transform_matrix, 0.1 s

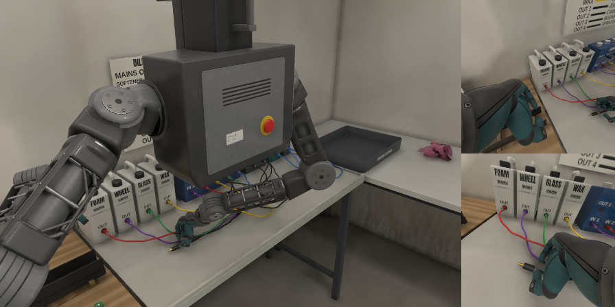R 273 -17 23, 7 38 -92, 98 -20 -1, 10, tips 17 29 107, 17 66 108, 7 44 74, -10 40 66. L 300 273 248, -20 -41 -89, -98 8 18, 11, tips 17 -29 106, 17 -66 108, 7 -43 74, -10 -40 66. Base. Camera -588 515 789, 68 -62 -39, -69 -73 -3
right matrix: 0.188 0.979 0.072 0.273 0.902 -0.201 0.381 -0.017 0.388 -0.007 -0.922 0.023; gripper: 0.010; thumb: 0.017 0.029 0.107; index: 0.017 0.066 0.108; middle: 0.007 0.044 0.074; ring: -0.010 0.040 0.066
left matrix: 0.005 -0.980 -0.197 0.300 -0.910 0.077 -0.407 0.273 0.414 0.181 -0.892 0.248; gripper: 0.011; thumb: 0.017 -0.029 0.106; index: 0.017 -0.066 0.108; middle: 0.007 -0.043 0.074; ring: -0.010 -0.040 0.066
base: 0.000 0.000 0.000

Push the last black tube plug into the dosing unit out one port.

right matrix: 0.181 0.981 0.071 0.283 0.900 -0.194 0.390 -0.005 0.396 -0.007 -0.918 0.009; gripper: 0.011; index: 0.017 0.066 0.109; middle: 0.007 0.044 0.073
left matrix: 0.005 -0.981 -0.196 0.301 -0.910 0.077 -0.407 0.274 0.414 0.181 -0.892 0.249; thumb: 0.016 -0.029 0.106; index: 0.017 -0.065 0.108; middle: 0.007 -0.044 0.073; ring: -0.010 -0.040 0.065
base: 0.000 0.000 0.001
